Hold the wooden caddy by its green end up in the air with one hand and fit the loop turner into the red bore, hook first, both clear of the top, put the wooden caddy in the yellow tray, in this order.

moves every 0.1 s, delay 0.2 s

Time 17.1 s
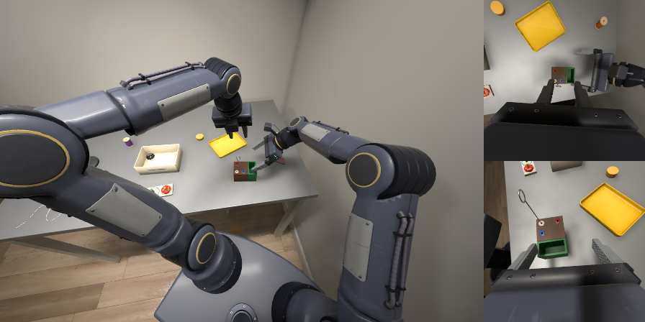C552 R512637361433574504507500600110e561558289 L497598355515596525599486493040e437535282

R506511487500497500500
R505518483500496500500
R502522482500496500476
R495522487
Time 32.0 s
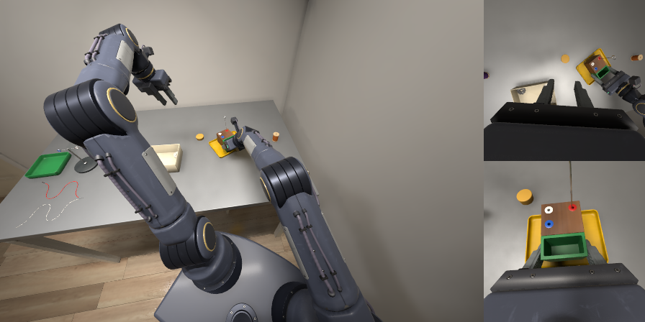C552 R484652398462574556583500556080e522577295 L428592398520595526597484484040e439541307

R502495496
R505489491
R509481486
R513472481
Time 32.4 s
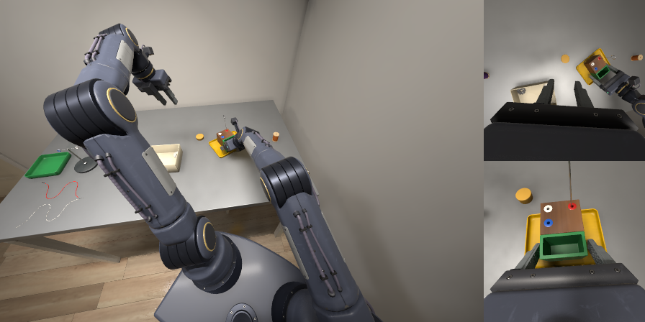C552 R484652398463574556583500556092e523576295 L428592398520595526597484484040e439541307

R514465479
R512462480
R510466484
R508476489
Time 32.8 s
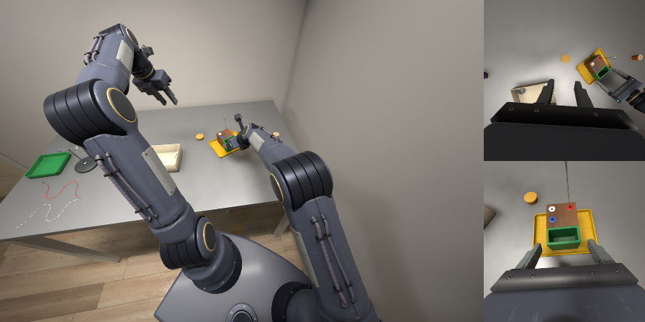C552 R489641391462573556583500556092e526564288 L428592398520595526597484484040e438541307

R505486493
R502493496
hold
hold
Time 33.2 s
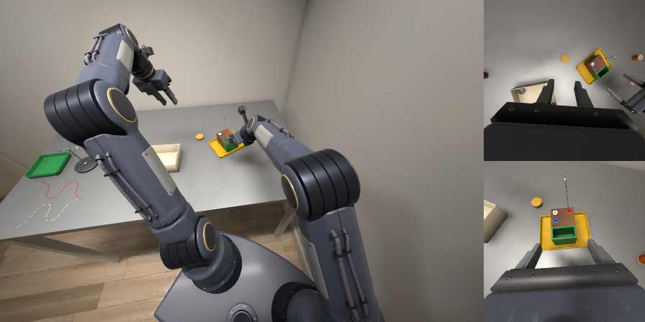C552 R493630386463574556583500556092e529556282 L428592398520595526597484484040e438542307

hold
hold
hold
hold
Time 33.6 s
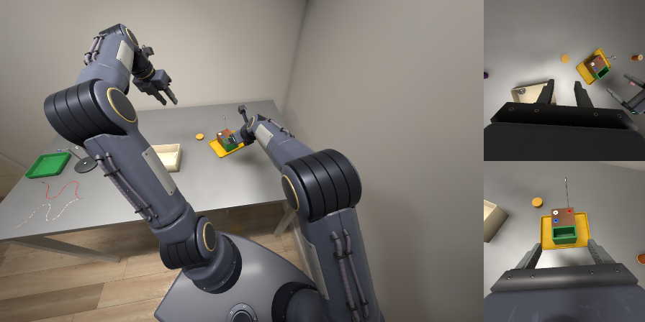C552 R493630386463574556583500556092e528556281 L428592398520595526597484484040e438541307

hold
hold
hold
hold
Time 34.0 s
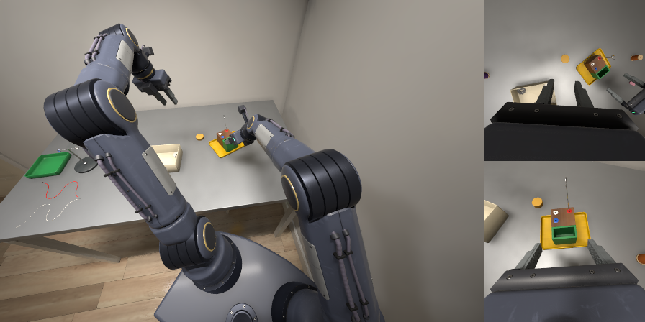C552 R493630386463574556583500556092e528556281 L428592398520595526597484484040e438541307

done
